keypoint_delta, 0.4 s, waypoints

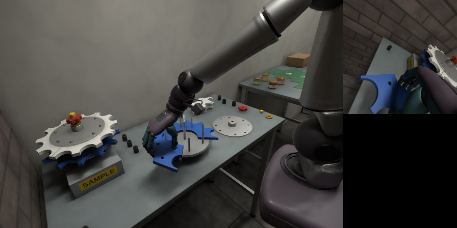R -59 387 464, 0 100 0, -94 0 -35, 53, tips 15 12 125, 21 81 125, 4 79 125, -12 81 121, -28 76 109. Base. Camera 1374, -4 48 88, 100 8 0

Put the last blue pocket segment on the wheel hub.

R538488521491500466512500535t501526496i500483498m500493499r500496500l500500500 B500500500
